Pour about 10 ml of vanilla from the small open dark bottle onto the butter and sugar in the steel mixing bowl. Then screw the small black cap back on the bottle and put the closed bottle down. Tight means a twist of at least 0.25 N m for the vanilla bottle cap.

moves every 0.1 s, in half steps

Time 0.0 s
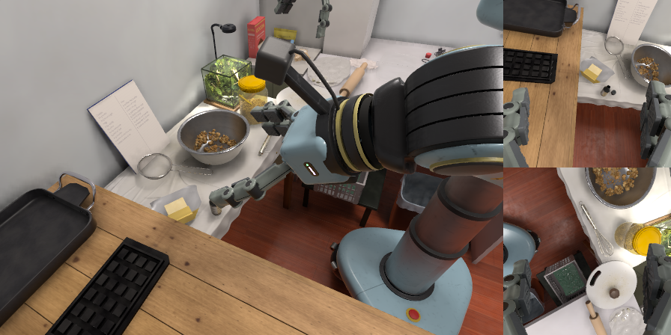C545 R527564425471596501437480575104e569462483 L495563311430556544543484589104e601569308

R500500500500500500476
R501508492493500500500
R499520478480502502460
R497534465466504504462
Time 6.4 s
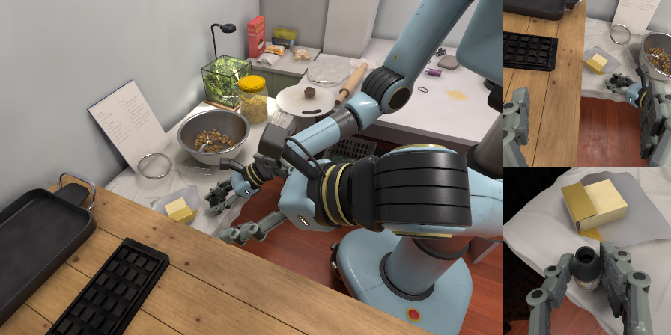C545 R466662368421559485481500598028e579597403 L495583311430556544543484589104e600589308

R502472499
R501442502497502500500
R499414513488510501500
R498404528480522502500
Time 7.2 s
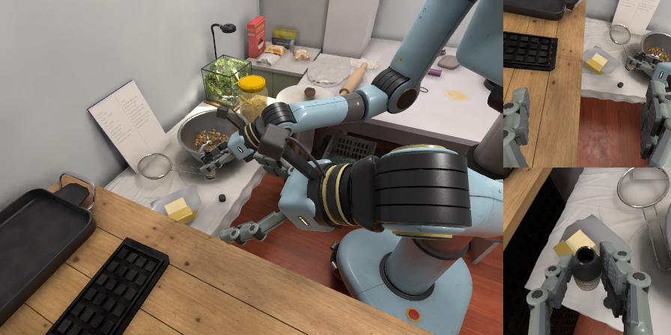C545 R465633382417555495513528595028e587601408 L495583311430556544543484589104e601589308

R486474605465540503500
R485492611470538502500
R485502614471536501500
R485504611470536502500
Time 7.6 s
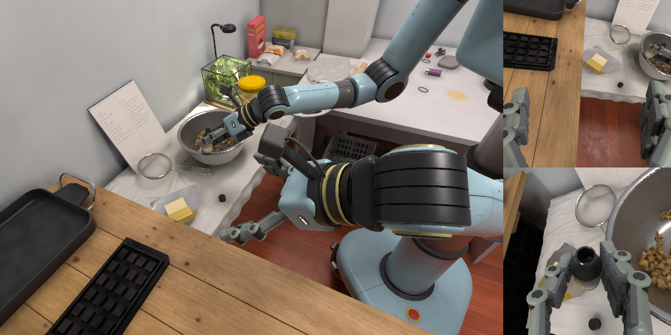C545 R461631404416554504535548580028e585601422 L495583311430556544543484589104e601589308

R485512606462538502500
R484522599456540504500
R482532586450540506500
R484536570447536505500
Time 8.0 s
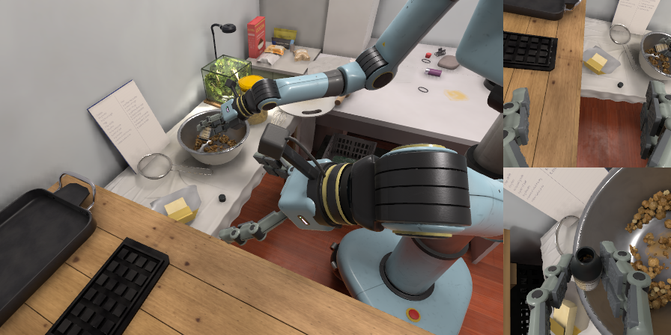C545 R458637423417554510552570549028e582599435 L495583311430556544543484589104e601589308

R487532551455530505500
R492524537466524504500
R497514520480514502500
hold
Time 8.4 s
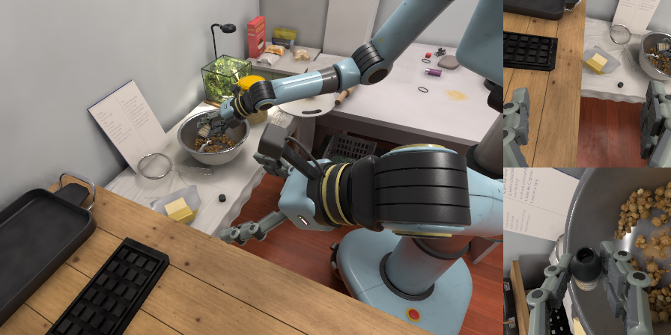C545 R456641429417554509555580525028e580597439 L495583311430556544543484589104e601589308

R500498500
hold
hold
hold
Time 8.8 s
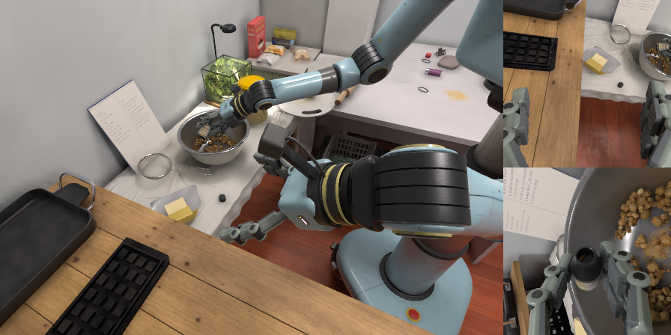C545 R456641429417555509555580525028e580597439 L495583311430556544543484589104e601589308

hold
hold
hold
hold
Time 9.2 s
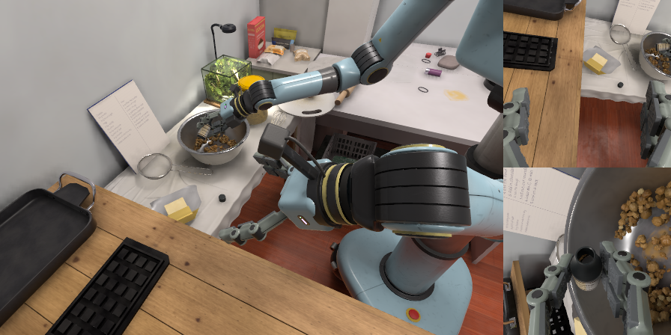C545 R456641429417555509555580525028e580597439 L495583311430556544543484589104e601589308

hold
hold
R497498500487508502500
R496496498473518504500
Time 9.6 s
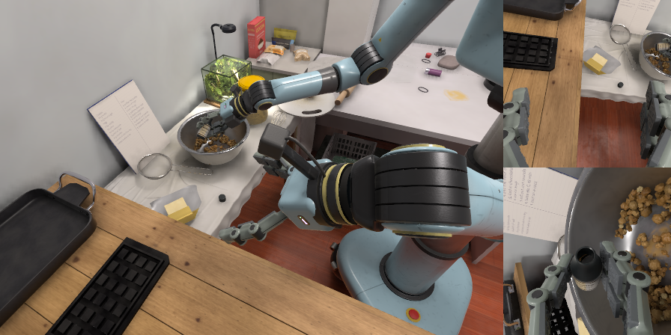C545 R456641429417554509555581519028e580597439 L495583311430556544543484589104e601589308

R494494499466524504500
R494494499466524504500
R496494501463522504500
R496496501463524504500
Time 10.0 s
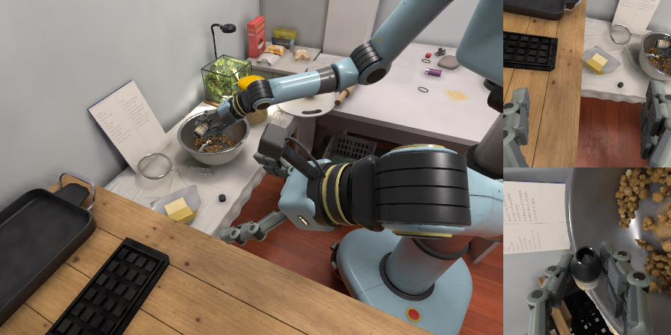C545 R454640429417555509554584489028e579596438 L495583311430556544543484589104e601589308

R495496503462524505500
R495496503462524505500
R496494505462526505500
R495492503463526504500
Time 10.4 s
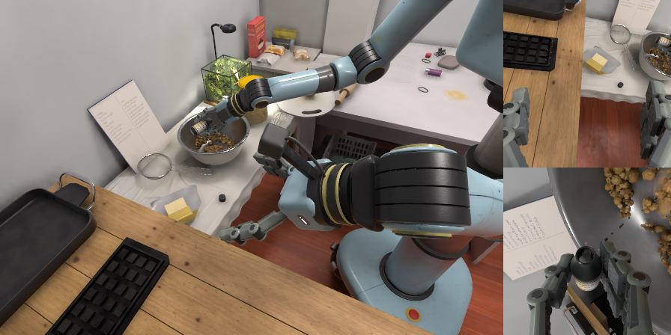C545 R453639430417554510546578457028e578596438 L495583311430556544543484589104e601589308

R497494502475516503500
hold
hold
R502498499500500500500
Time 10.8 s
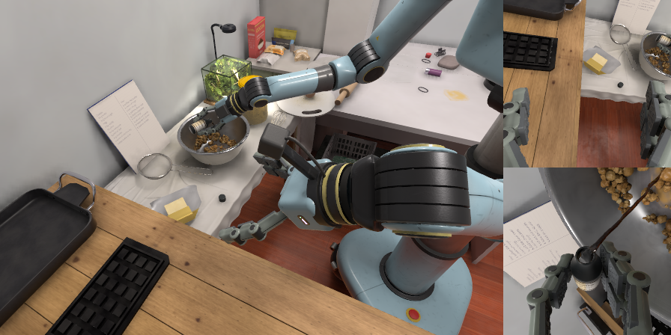C545 R453639430417554509543575449028e578596439 L495583311430556544543484589104e601589308

hold
hold
R502500499503498500500
R502500499507496500500
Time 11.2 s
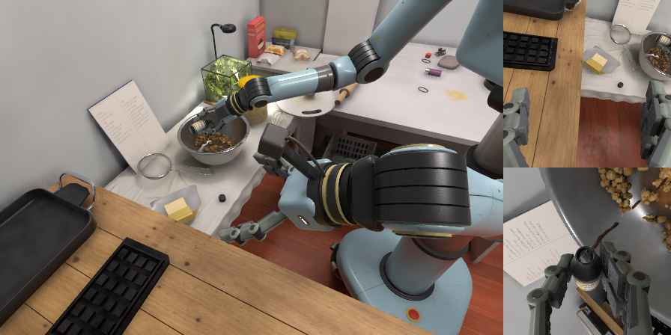C545 R453639430417554509543575451028e578596439 L495583311430556544543484589104e601589308

hold
hold
hold
hold
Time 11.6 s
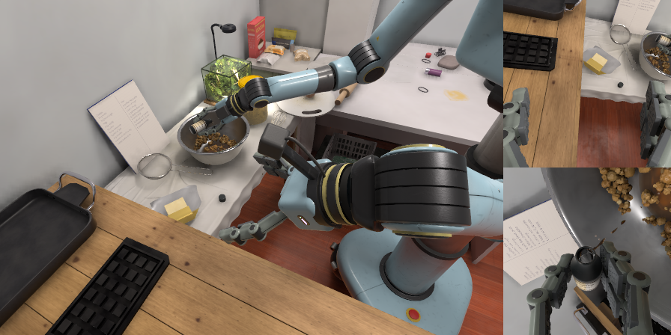C545 R453639430417554510544576452028e578596438 L495583311430556544543484589104e601589308

hold
hold
hold
hold
